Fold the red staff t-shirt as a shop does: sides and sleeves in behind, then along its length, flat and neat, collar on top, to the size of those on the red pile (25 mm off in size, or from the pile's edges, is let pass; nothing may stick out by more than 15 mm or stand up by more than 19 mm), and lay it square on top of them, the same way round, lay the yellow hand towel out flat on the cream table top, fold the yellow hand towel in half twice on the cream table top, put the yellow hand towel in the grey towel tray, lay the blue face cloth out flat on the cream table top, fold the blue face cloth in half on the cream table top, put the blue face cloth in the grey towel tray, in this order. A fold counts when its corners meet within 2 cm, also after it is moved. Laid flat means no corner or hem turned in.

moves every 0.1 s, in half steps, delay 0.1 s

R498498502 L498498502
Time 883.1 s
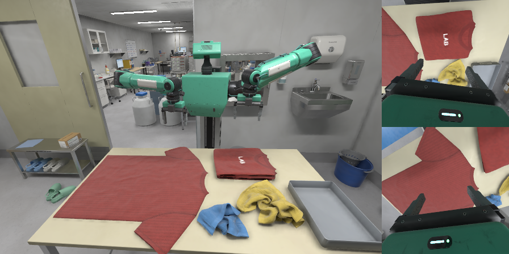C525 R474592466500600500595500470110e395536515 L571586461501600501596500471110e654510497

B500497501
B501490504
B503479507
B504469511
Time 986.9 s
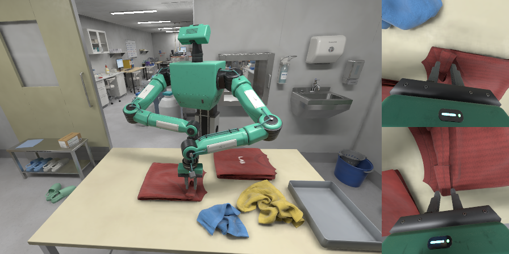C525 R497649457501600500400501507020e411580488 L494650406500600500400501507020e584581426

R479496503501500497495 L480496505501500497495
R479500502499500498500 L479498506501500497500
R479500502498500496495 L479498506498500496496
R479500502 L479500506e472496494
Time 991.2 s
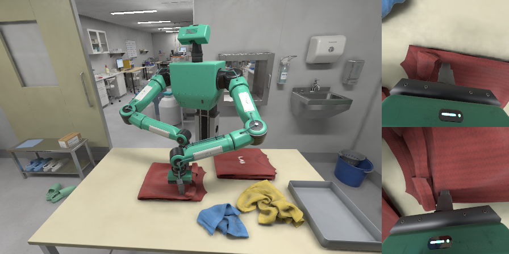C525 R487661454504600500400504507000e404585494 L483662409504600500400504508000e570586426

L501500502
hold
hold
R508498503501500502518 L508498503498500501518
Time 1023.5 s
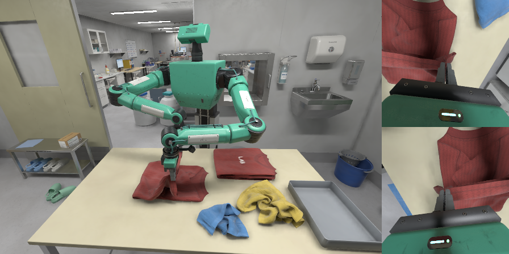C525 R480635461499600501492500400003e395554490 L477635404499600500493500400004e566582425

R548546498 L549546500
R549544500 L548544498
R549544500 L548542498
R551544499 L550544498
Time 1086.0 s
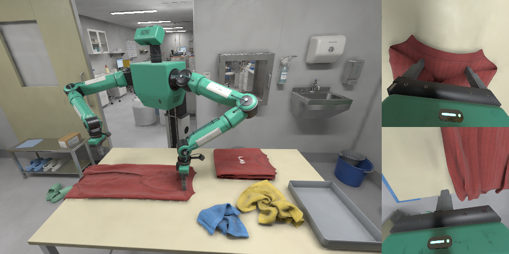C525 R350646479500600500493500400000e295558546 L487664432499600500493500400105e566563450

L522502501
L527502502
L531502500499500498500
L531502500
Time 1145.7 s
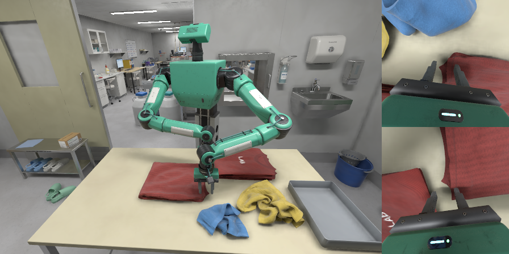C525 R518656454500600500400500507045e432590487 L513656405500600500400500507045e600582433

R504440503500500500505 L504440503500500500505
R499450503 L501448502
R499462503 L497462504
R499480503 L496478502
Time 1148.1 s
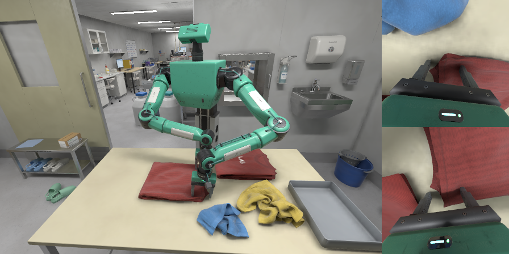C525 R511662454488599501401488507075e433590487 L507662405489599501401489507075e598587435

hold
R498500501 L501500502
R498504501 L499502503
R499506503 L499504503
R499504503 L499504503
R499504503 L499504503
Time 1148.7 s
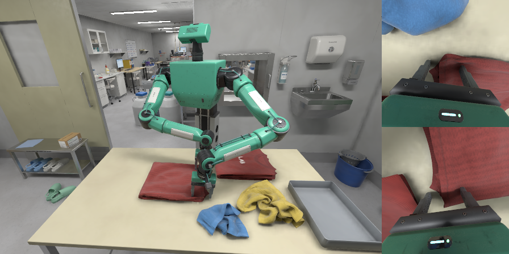C525 R510663454488599501401488507075e433590487 L507663405489599501401489507075e598587435

L499504503
R499502503
R496504502 L499504503
hold
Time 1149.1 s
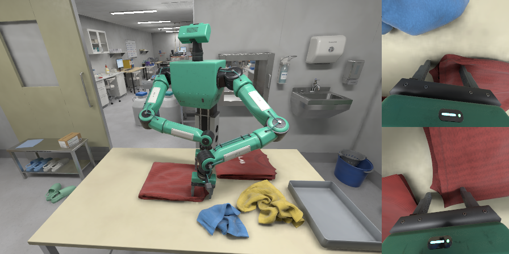C525 R510664454488599501401488507075e433590487 L507664405489599501401489507075e598588435

R498504501500500500500
hold
L499506503
hold
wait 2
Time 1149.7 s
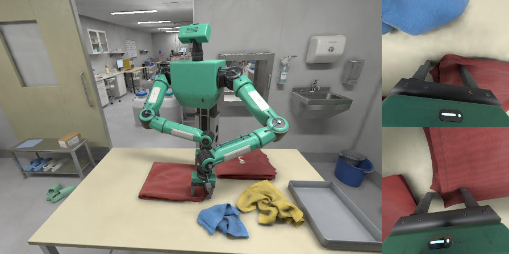C525 R510664454488599501401488507075e433590487 L507664405490599501401490507075e597588435

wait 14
R496506502500500500496 L498504501501500502495
R495504503 L496504502
R492504502499500503493 L495504503499500503495
R492504502 L493506504
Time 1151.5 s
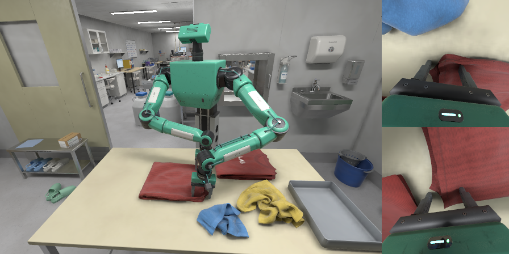C525 R510664454487599501401487507067e433590487 L506664405489599501401489507066e598588435

R493506504501500502495 L493504504501500502495
R490506503 L490504503
R492504502499500503493 L492504502499502503494
R490504503 L490504503
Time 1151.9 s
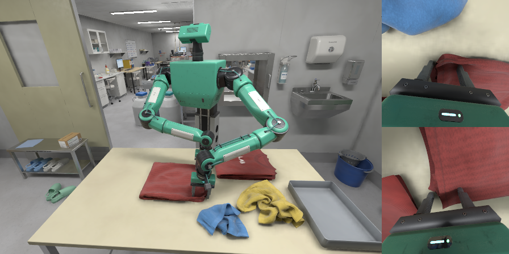C525 R509664454486599501401486507056e433590487 L506664405488599501401488507056e597588435

R493506504501500502496 L493504504499500503496
R490506503501500502500 L493504504500500504500
R490504503500500504495 L493504504502500504495
R490504503 L490504503
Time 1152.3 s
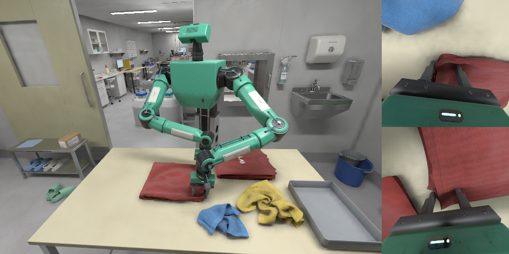C525 R508664454484599501402484507047e433590486 L505664405486599501401486508047e597588435

R493504504501500502496 L490504503499500503495
R490506503502500504500 L490502503500500504500
R493504504500500504495 L493502504500500504495
R490504503500500504500 L493504504500500504500
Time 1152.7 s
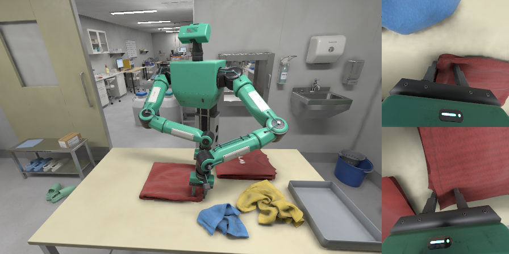C525 R507664454481598501402481507038e433589486 L503664405483599502402483507038e597589436

R492504502500500504495 L495504503500500504495
R490506503501500506500 L493504504500500504500
R493504504501500506495 L493504504500500504495
R491506504500500504500 L490504503501500506500
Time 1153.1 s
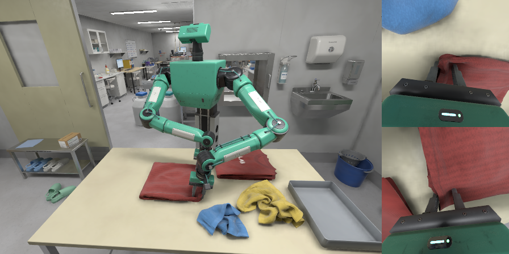C525 R506664454477597502403477507030e434589486 L502664406481598502402481507029e598589436

R490504503499500503495 L493502504501500506495
R490504503 L493504504501500506500
R493504504500500500495 L495504503501500506495
R491504504 L495504503500500504500
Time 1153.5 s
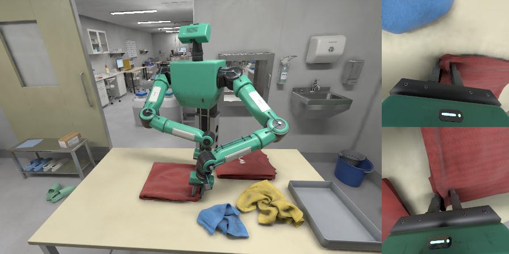C525 R504663454475597501403475507022e434588485 L501664406475597502403475507022e599590437

R490504503502500499493 L495504503499500503493
R492504502 L492502502
R490506503500500500492 L495504503500500500492
R488504503500500500492 L493504504499500498492
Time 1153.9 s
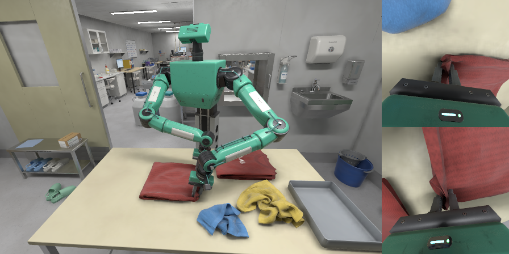C525 R504663454475597502403475507012e433588485 L500663406473596502404473507012e599590437

R488506503500500500494 L493506504501500497494
R492504502500502500494 L495504503502500499494
L498506501500500500495
L501506502499500498495
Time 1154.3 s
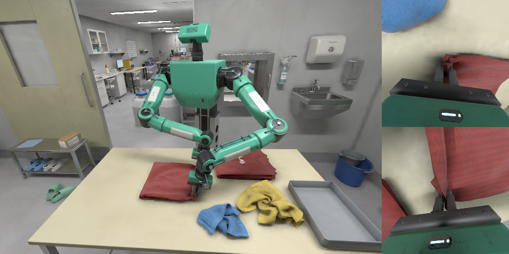C525 R502662454475597502403475508008e432588485 L499663406474596502404474507010e598590437

L499504503499500498495
hold
hold
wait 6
R495498503501498497500 L499498503501498497500
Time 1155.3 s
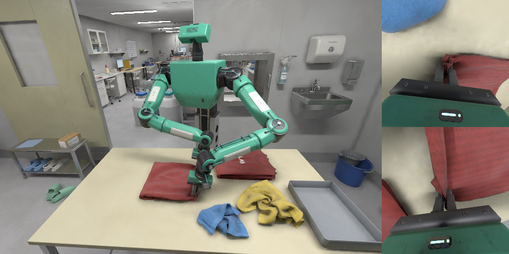C525 R502662454475597502403475508008e432588485 L499663406474597502404474508009e598590437

R493490504500498496500 L498490501499498494500
R491482504501500493500 L495478503500500491500
R489470505500500491500 L488466503499500489500
R487464504499500489500 L487462504498500487500
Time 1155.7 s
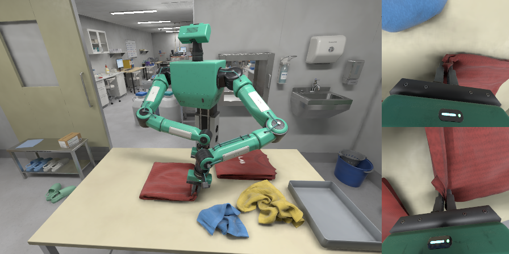C525 R502660454478598502403478507008e429587486 L498660406478598502403478507009e596589435

R485462505499500489500 L487460504498500487500
R484464503500500491500 L486460503499500489500
R484464503500500491500 L484462503500500491500
R485464505500500491500 L484462503498500492500
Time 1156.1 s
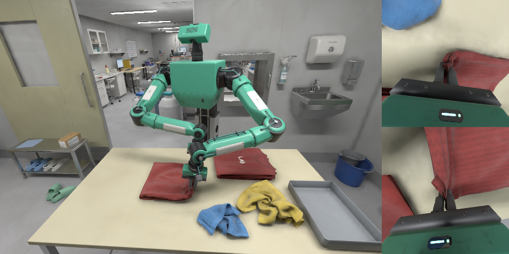C525 R498652454486599501401486507008e421584487 L496652406487599501401487507009e591586432

R482464504500500491500 L484462503498500492500
R482464504499500494500 L482462504498500492500
R482464504499500494500 L482464504500500491500
R482464504499500494500 L483464502501500493500
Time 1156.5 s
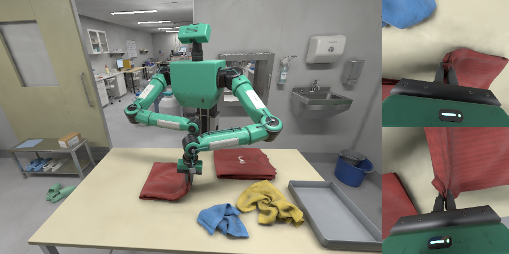C525 R495643455493600501400493507008e412580489 L491643407493600500400493507009e584583428

R484462503499500494500 L481464502499500494500
R482464504501500493500 L482462504499500494500
R482466504 L483464506499500494500
R487474504500500496500 L487472504
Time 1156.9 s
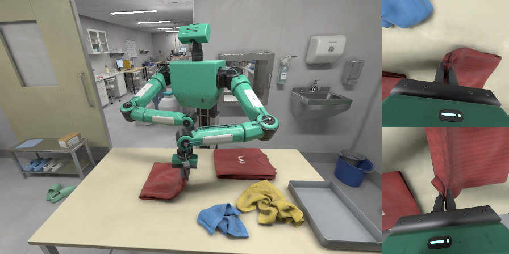C525 R491636455498600500400498507008e407578490 L488637407498600501400498507009e580580426

R493482504 L490482503498500496500
R495490503
L499494503
hold
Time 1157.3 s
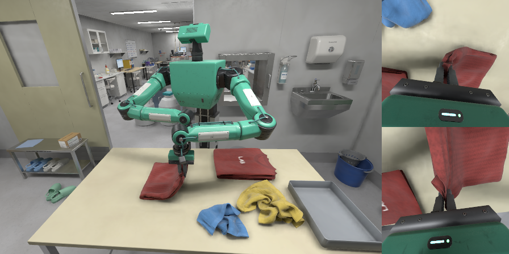C525 R489632455500600500400500507008e404576491 L486633407500600500400500507009e577579425

L499498503
hold
hold
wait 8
R499496503 L499494503
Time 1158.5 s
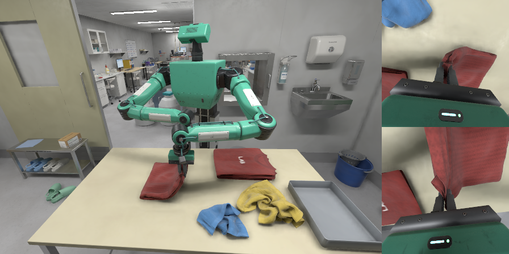C525 R489633455500600501400500507008e404576491 L486633407500600500400500507009e577579425

R497492504 L496492502
R495488503 L493488504
R493484504499502498500 L490484503
R491478504 L488478503
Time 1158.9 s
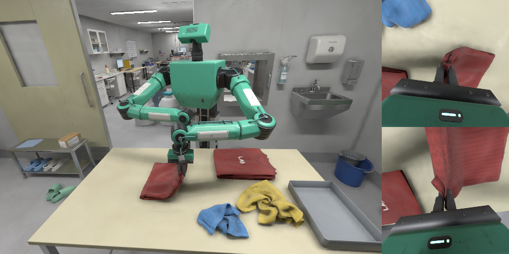C525 R488631455500600500400500507008e404576491 L485631407500600500400500507009e576578425

R487472504 L487472504502500499500
R485468505 L482466504
R480464505 L480460505
R477458507 L478456506
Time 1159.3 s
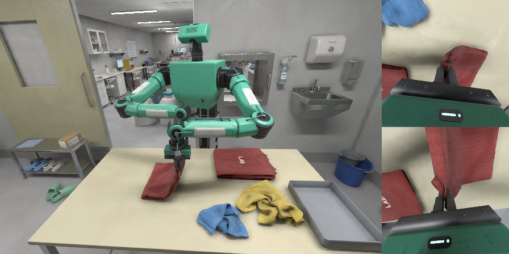C525 R486625456500600500400500508008e401573492 L482625407500600501400500507009e573576424

R477452507 L477454507
R474452506 L475450508
R475452508 L475450508
R475452508 L475450508
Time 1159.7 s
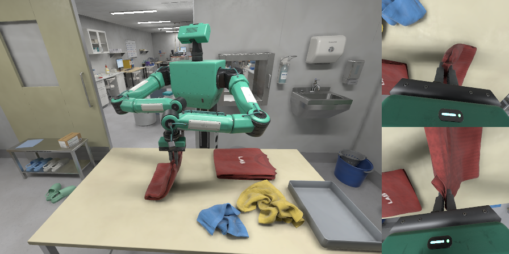C525 R480613457501600500400501508008e395566493 L476613408500600500400500507009e567572422

R475452508 L476452510
R476452510 L476450510
R474450510 L475450508e470470493
R474452510 L474450510e471456490
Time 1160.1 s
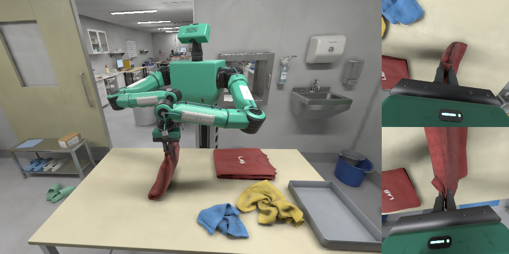C525 R475604458501600500400501508008e391562495 L471604409500600501400500507009e562568421

R474452510 L474450510e473452491
R474452510501496502500e477454511 L479452512500498500500e476456492
R473456513501494502500e473440513 L484454512500494500500e481458494
R471456514500490500500e471452518 L489454514500490500500e484454494
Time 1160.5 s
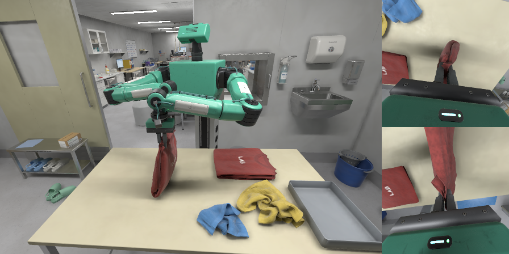C525 R469594460500600500400500506008e387555497 L466594411500600500400500506009e557559419

R470458517500486500500 L492456515500486500500e489462496
R467460518500484500500 L494458519500484500500e492464497
R464462518500482500500 L497462521500482500500e492460497
R465470519500480500500 L500470522500478500500e495468498
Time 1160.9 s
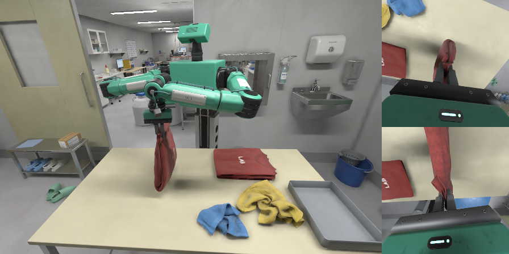C525 R462585463501600500400501495008e380546502 L464585414500600500400500495009e555550418

R465478519500478500500e469474533 L502478523500478500500
R466484517501478502500 L505482524500478500500
R469486515501478502500e477472531 L507486523500478500500e502482499
R472490516500476500500 L509490522502476499500e505472497
